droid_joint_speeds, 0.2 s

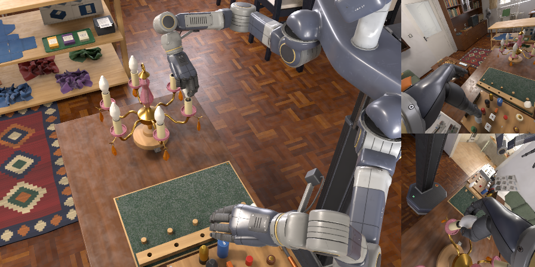R joints 72 83 -78 78 117 -104 -93, 405 -357 256, 1 -2 -100, -25 97 -2, 28, tips 15 26 124, 24 68 125, 7 69 125, -10 42 56, -22 42 51. L joints 50 72 -19 79 85 -111 -6, 486 309 432, -7 -41 -91, -85 50 -16, 96, tips 15 12 123, 21 -106 124, 4 -106 125, -13 -107 122, -28 -104 102. Torso joints 641. Base. Camera 733 751 1217, -22 -66 -72, -95 32 0

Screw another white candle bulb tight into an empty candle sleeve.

[0.00, -0.04, -0.02, 0.00, -0.04, 0.02, -0.02, 0.87, 0.000, 0.000, 0.000, 0.000, 0.000, 0.000, 0.000, 0.000, 0.000, 0.000, 0.000, 0.000, 0.000, 0.000, 0.000, 0.00, 0.00, 0.00, 0.00, 0.00, 0.00, 0.00, 0.00, 0.000, 0.000, 0.000, 0.000, 0.000, 0.000, 0.000, 0.000, 0.000, 0.000, 0.000, 0.000, 0.000, 0.000, 0.000, 0.000, 0.000, 0.000, 0.00]
